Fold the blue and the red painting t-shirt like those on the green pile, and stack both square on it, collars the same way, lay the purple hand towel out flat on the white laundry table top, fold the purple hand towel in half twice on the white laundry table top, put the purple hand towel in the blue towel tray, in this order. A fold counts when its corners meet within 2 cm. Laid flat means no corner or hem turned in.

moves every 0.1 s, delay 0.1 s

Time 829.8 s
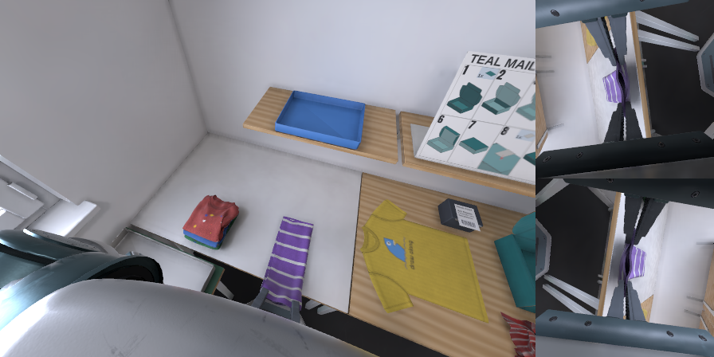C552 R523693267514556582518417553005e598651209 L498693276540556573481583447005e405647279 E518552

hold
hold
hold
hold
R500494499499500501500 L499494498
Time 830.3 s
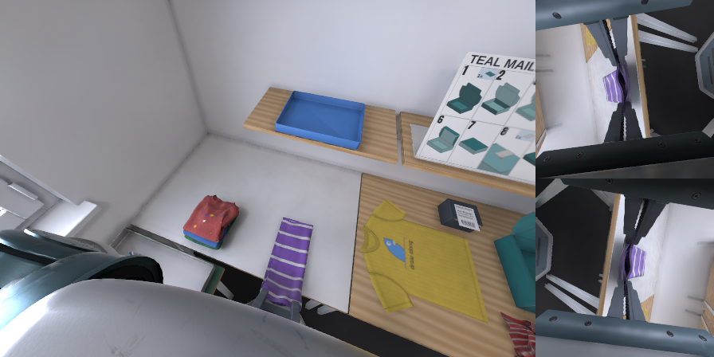C552 R523693267514556581518418554005e598651208 L498693276540557572482582446005e405647278 E518552

R500489499 L499489498499500501500
R500485499499499501500 L499486498
R500485498 L499485499e494500494
R500484499499499501500 L499484499499500500500e491499490
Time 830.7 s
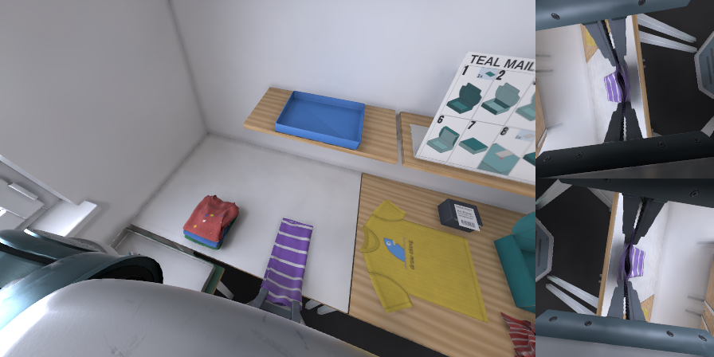C552 R523690267513557581519418555005e598651208 L498690275539557572481582445005e405647278 E518552

R500484499e500500492 L499484499499500500500e490499489
R500484501498500501500e499499489 L500483500498500501500
R500484504497500501500e499499489 L501484504497500501500
R503485512495500502500 L504485512495500502500
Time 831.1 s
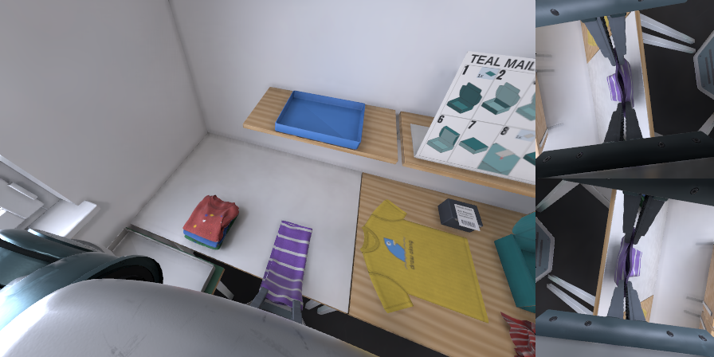C552 R523685267512558580519419556005e599650206 L498685275539559571481581444005e402647275 E518552

R506488520494499502500 L506488520494499502500
R508492526492499503500 L508493526492499503500
R509497528490499503500 L509497527490499503500
R509500528488500504500 L509500528489500504500
